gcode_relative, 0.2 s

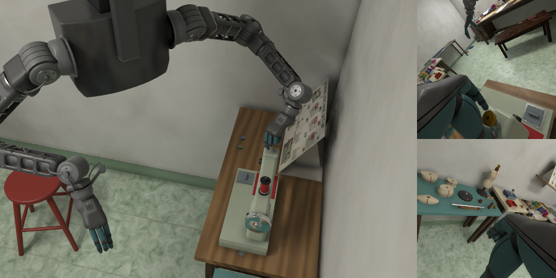R 373 -258 269, 0 0 -100, 100 -1 0, 96, tips 15 -12 123, 21 106 124, 4 106 125, -13 107 122. L 334 445 274, 3 0 -100, -21 98 -1, 21, tips 15 -22 124, 15 -72 126, 7 -44 74, -10 -40 66. Base. Camera 1165 -375 1355, -62 39 -68, 52 85 2

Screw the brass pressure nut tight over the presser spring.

T2 G91 G1 X-0.3 Y0.7 Z-0.5 A-0.2 B0.3 C21.7 S21.3
